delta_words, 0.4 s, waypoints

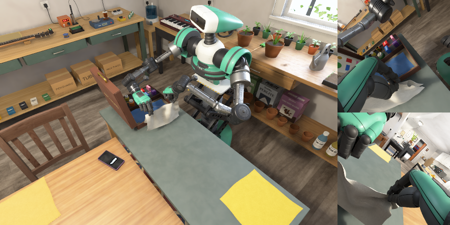R -135 784 843, 24 93 -30, 58 -38 -72, 0, tips 15 41 126, 23 52 126, 5 51 126, -10 42 56, -22 42 51. L -5 785 943, 0 100 1, 62 1 -79, 0, tips 14 -41 123, 23 -52 126, 6 -51 125, -10 -43 56, -22 -42 51. Base. Camera 1717, -3 68 73, 100 4 0

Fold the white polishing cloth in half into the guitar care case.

R left 2 down 9 away 4 tipnear 1 tipright 1t503530487i497485494m499485492r500500500l501499501 L left 3 down 9 away 3t505478490i497514494m499511494r500500500l500500500 B500500500
